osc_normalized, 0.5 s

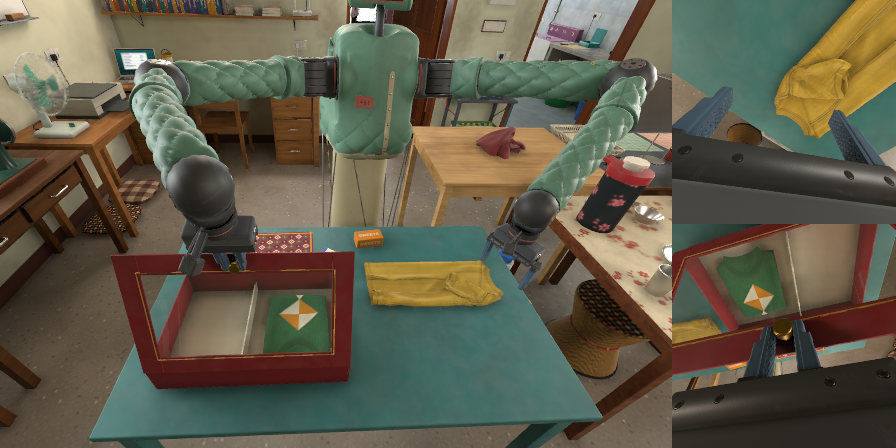R 892 -381 366, -23 0 -97, 0 -100 0, 21. L 757 286 182, 0 0 -100, -88 -48 0, 110. Base. Camera 1324 -220 813, -77 6 -63, 5 100 3

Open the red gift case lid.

[0.529, -0.001, 0.040, 0.000, 0.000, 0.000, 0.79, 0.000, 0.002, 0.000, 0.000, 0.000, 0.000, -1.00, 0.000, 0.000, 0.000]
